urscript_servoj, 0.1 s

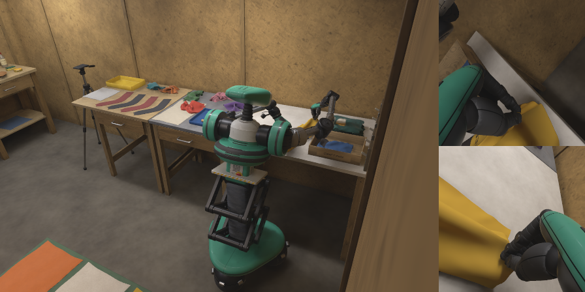R joints 97 38 -59 51 100 -86 -62, 676 -266 100, 4 -1 -100, 31 95 0, 0, tips 12 46 123, 21 48 125, 1 52 128, -12 47 121, -28 49 109. L joints 84 9 -63 115 81 -83 -9, 319 -147 110, 6 -1 -100, 28 96 1, 0, tips 13 -40 125, 17 -51 125, 6 -45 63, -10 -43 56, -22 -42 51. Torso joints 140. Base. Camera -1395 -652 1164, 74 42 -53, 46 -89 -5
servoj([1.6883, 0.6709, -1.0361, 0.8868, 1.7490, -1.4929, -1.0851]) # right
rq_move(255) # right
set_thumb([0.012, 0.046, 0.123]) # right
set_index([0.021, 0.048, 0.125]) # right
set_middle([0.001, 0.052, 0.128]) # right
set_ring([-0.012, 0.047, 0.121]) # right
set_little([-0.028, 0.049, 0.109]) # right
servoj([1.4657, 0.1562, -1.0976, 2.0075, 1.4187, -1.4475, -0.1557]) # left
rq_move(255) # left
set_thumb([0.013, -0.040, 0.125]) # left
set_index([0.017, -0.051, 0.125]) # left
set_middle([0.006, -0.045, 0.063]) # left
set_ring([-0.010, -0.043, 0.056]) # left
set_little([-0.022, -0.042, 0.051]) # left
set_torso([0.140])
set_base([0.000, 0.000, 0.0000])

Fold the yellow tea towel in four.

servoj([1.6886, 0.6398, -1.0900, 0.8684, 1.7737, -1.4451, -1.0824]) # right
rq_move(254) # right
set_thumb([0.019, 0.072, 0.108]) # right
set_index([0.019, 0.032, 0.116]) # right
set_middle([0.004, 0.040, 0.120]) # right
set_little([-0.027, 0.049, 0.109]) # right
servoj([1.4197, 0.2268, -1.1045, 2.0481, 1.4129, -1.4317, -0.1945]) # left
set_thumb([0.019, -0.073, 0.108]) # left
set_index([0.023, -0.020, 0.108]) # left
set_base([0.000, 0.000, 0.0001])
